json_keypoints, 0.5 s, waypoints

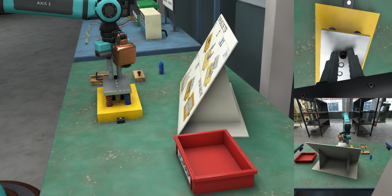R 566 -205 98, 0 0 -100, 100 -4 0, 19. Camera 99 -1221 465, 46 80 -38, 85 -52 -6
{"arm": {"points": [565.5, -205.7, 218.4, 546.1, -204.6, 98.4, 585.0, -206.2, 98.4]}}

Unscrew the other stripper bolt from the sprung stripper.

{"arm": {"points": [565.2, -205.4, 218.4, 560.3, -186.7, 98.4, 570.9, -224.1, 98.4]}}
